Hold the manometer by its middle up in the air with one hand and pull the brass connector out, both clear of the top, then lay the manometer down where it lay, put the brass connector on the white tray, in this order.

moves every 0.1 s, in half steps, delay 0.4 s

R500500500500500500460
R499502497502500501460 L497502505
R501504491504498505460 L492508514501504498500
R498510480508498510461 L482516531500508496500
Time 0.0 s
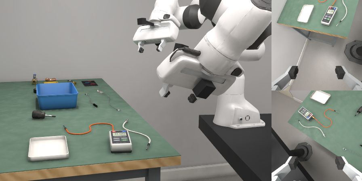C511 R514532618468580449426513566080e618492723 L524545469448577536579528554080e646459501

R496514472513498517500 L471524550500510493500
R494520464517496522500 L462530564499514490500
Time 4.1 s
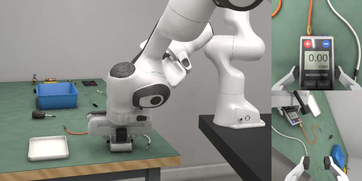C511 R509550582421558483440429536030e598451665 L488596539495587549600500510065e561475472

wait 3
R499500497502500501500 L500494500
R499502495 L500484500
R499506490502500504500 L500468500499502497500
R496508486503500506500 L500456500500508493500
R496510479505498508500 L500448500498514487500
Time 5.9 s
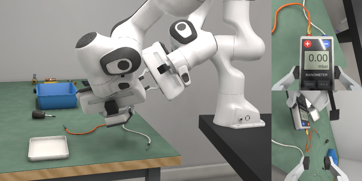C511 R506556569414548487450417526030e593451645 L488574539534585540594471482065e565471473

R500502493 L499484497499508490500
L500494500499504495500
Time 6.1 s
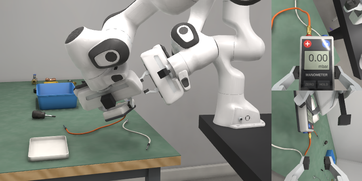C511 R505557566412546487452416524030e593452639 L489570539543583536590464475065e563474474

R500500500 L502498501
hold
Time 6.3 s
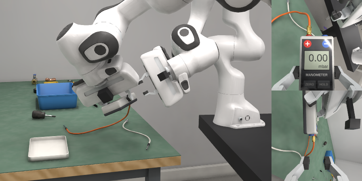C511 R505559564411545488454414521030e592453637 L489565539555578530583454467065e559477475

hold
hold
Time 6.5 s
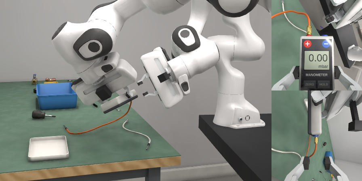C511 R505559563411544487454413521030e592453636 L489563539559576528580451465065e558479475

hold
hold
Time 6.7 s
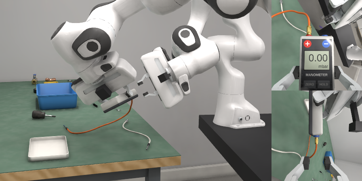C511 R505559563411544487454413521030e592453635 L489563539560576527579450464065e557479475

R494502499
R487506495502500501500
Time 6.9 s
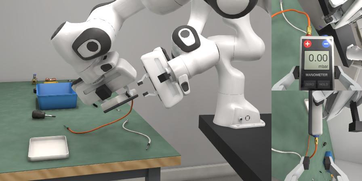C511 R505559563411544487454413521030e592453635 L489563539560576527579450464065e558479475

R476512490
R468516488
